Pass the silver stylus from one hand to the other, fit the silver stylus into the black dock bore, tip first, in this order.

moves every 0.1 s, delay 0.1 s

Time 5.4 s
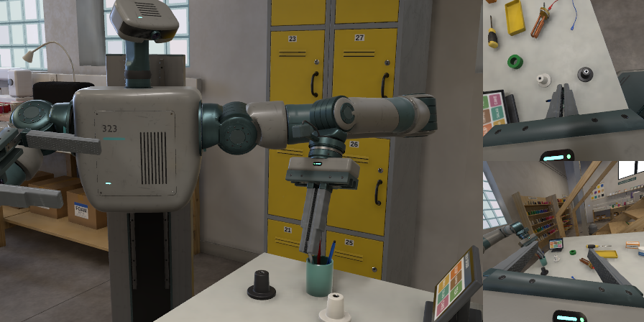C511 R442541431599507487486536408128e340604475 L531586467480588457420510559005e603533556

L499447501e497472498
L497445500501499502500
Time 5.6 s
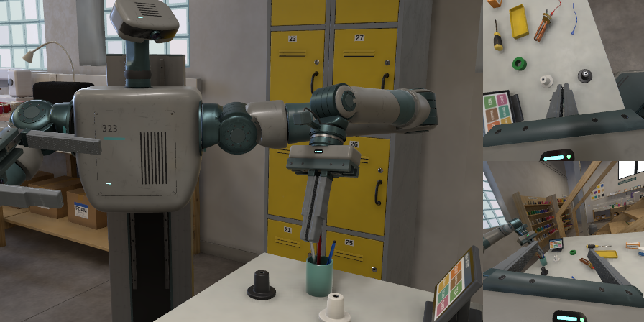C511 R442541431599507487486536408128e340604475 L531579467480588457420511559005e603531556

L495452498502497506500
L492466495504495510500
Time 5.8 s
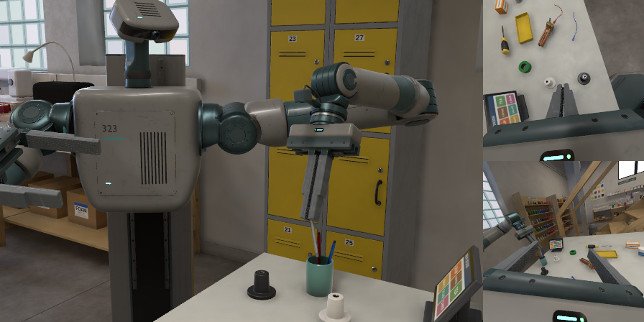C511 R442541431599507487486536408128e340604475 L530569467479588457419509558005e602525556

L490479492505492515500
L488488490506490518500
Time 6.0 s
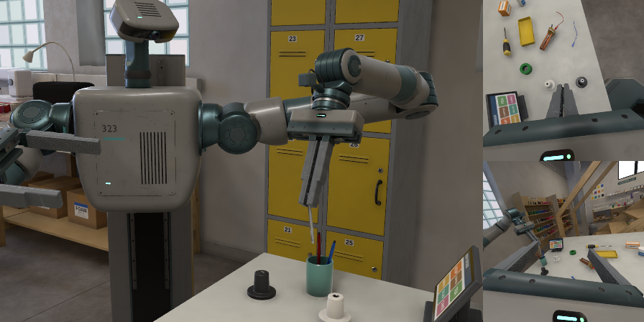C511 R442541431599507487486536408128e340604475 L529563465475587459417502556005e602521556

L487492489506489520500
L487493489506489520500
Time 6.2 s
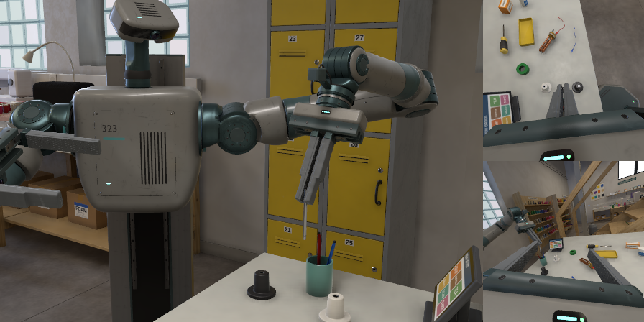C511 R442541431599507487485536408128e340604475 L527561463467586460414490550005e601520555

L487493489507490520500
R502499502502501499460 L487493489507490520500
